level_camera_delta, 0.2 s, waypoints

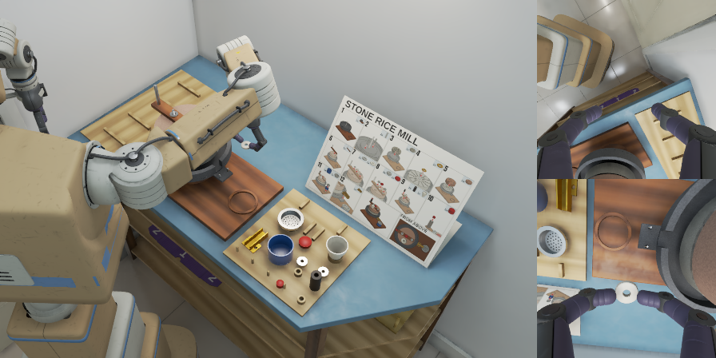R -60 1052 1007, 1 100 -1, -80 1 60, 22, tips 0 -19 130, 0 19 130. L -586 974 997, -1 100 0, -40 0 92, 61, tips 0 39 146, 0 -39 146. Base. Camera 1229, 0 77 64, 100 0 0

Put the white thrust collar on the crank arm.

R458477523500486501485t500503498i500495498 L500500500500500500501t500500500i500500500 B500500500
